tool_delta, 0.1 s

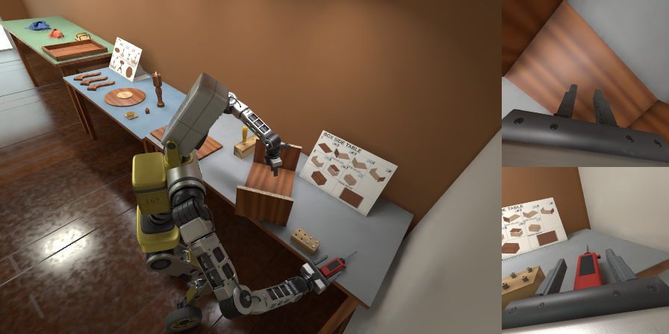R 430 985 528, 85 -1 52, 52 1 -85, 70. L 209 905 995, 19 98 8, 29 2 -96, 30. Base. Camera 1780, 6 66 75, 100 -9 0

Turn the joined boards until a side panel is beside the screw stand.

R535488503502498505500 L526464469500495513511 B500500500
